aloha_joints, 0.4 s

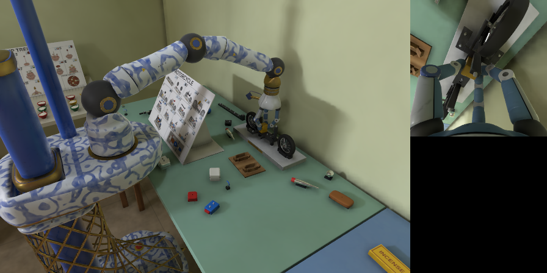R joints -9 69 -35 52 36 69 -21, 674 -51 76, -3 1 -100, 100 1 -3, 16, tips 0 -34 146, 6 4 144, -6 4 144. Torso joints 574. Base. Camera -29 -804 674, 40 74 -54, 87 -49 -3
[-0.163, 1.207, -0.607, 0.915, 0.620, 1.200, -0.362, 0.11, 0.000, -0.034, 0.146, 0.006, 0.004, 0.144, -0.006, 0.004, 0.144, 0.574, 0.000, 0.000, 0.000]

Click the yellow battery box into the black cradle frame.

[-0.156, 1.235, -0.599, 0.903, 0.625, 1.184, -0.360, 0.12, 0.000, -0.008, 0.136, -0.018, -0.011, 0.123, 0.018, -0.010, 0.123, 0.573, 0.000, 0.000, 0.000]
